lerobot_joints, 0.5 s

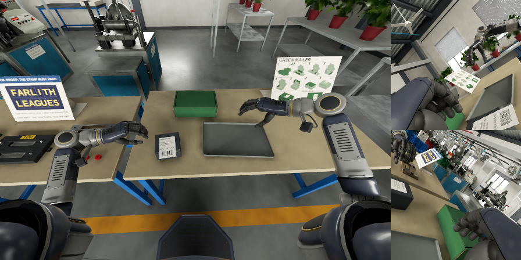R joints 68 59 -60 92 103 -75 -48, 502 -231 983, 21 36 -91, 46 78 42, 73, tips 15 3 125, 21 91 126, 4 91 125, -13 92 122, -27 89 109. L joints 80 40 -64 87 117 -86 -74, 436 227 929, 21 -68 -70, -25 66 -71, 27, tips 15 -26 124, 21 -68 125, 4 -68 125, -13 -69 122, -27 -70 109. Torso joints 522. Base. Head 0 50. Camera 109 1 1379, 64 0 -77, 0 -100 0
{"right_j1.pos": 68.1, "right_j2.pos": 59.1, "right_j3.pos": -59.8, "right_j4.pos": 91.6, "right_j5.pos": 102.9, "right_j6.pos": -74.6, "right_j7.pos": -48.0, "right_grip.pos": 76, "right_thumb_x.pos": 15.0, "right_thumb_y.pos": 3.0, "right_thumb_z.pos": 124.7, "right_index_x.pos": 20.9, "right_index_y.pos": 91.0, "right_index_z.pos": 125.7, "right_middle_x.pos": 4.3, "right_middle_y.pos": 90.7, "right_middle_z.pos": 125.2, "right_ring_x.pos": -12.9, "right_ring_y.pos": 91.9, "right_ring_z.pos": 121.8, "right_little_x.pos": -26.7, "right_little_y.pos": 89.3, "right_little_z.pos": 109.1, "left_j1.pos": 80.3, "left_j2.pos": 39.8, "left_j3.pos": -64.3, "left_j4.pos": 87.2, "left_j5.pos": 117.3, "left_j6.pos": -85.6, "left_j7.pos": -73.6, "left_grip.pos": 28, "left_thumb_x.pos": 14.6, "left_thumb_y.pos": -26.1, "left_thumb_z.pos": 124.0, "left_index_x.pos": 21.1, "left_index_y.pos": -67.8, "left_index_z.pos": 125.3, "left_middle_x.pos": 3.8, "left_middle_y.pos": -68.4, "left_middle_z.pos": 125.1, "left_ring_x.pos": -12.8, "left_ring_y.pos": -68.5, "left_ring_z.pos": 121.6, "left_little_x.pos": -27.3, "left_little_y.pos": -70.3, "left_little_z.pos": 109.3, "t1.pos": 522.4, "forward.pos": 0.0, "left.pos": 0.0, "turn_left.pos": 0.0, "pan.pos": 0.1, "tilt.pos": 50.0}

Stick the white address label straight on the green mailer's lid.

{"right_j1.pos": 68.0, "right_j2.pos": 59.1, "right_j3.pos": -59.8, "right_j4.pos": 91.6, "right_j5.pos": 102.9, "right_j6.pos": -74.6, "right_j7.pos": -48.0, "right_grip.pos": 76, "right_thumb_x.pos": 15.1, "right_thumb_y.pos": 2.7, "right_thumb_z.pos": 124.7, "right_index_x.pos": 20.9, "right_index_y.pos": 91.2, "right_index_z.pos": 125.5, "right_middle_x.pos": 4.3, "right_middle_y.pos": 90.8, "right_middle_z.pos": 125.1, "right_ring_x.pos": -12.9, "right_ring_y.pos": 91.8, "right_ring_z.pos": 121.8, "right_little_x.pos": -27.6, "right_little_y.pos": 92.6, "right_little_z.pos": 107.5, "left_j1.pos": 84.2, "left_j2.pos": 25.5, "left_j3.pos": -69.0, "left_j4.pos": 74.4, "left_j5.pos": 121.7, "left_j6.pos": -100.5, "left_j7.pos": -93.9, "left_grip.pos": 28, "left_thumb_x.pos": 14.5, "left_thumb_y.pos": -25.8, "left_thumb_z.pos": 124.1, "left_index_x.pos": 21.1, "left_index_y.pos": -67.8, "left_index_z.pos": 125.2, "left_middle_x.pos": 4.3, "left_middle_y.pos": -68.1, "left_middle_z.pos": 125.2, "left_ring_x.pos": -12.8, "left_ring_y.pos": -68.5, "left_ring_z.pos": 121.6, "left_little_x.pos": -27.3, "left_little_y.pos": -70.2, "left_little_z.pos": 109.3, "t1.pos": 522.0, "forward.pos": 0.0, "left.pos": 0.0, "turn_left.pos": 0.0, "pan.pos": 0.1, "tilt.pos": 49.9}
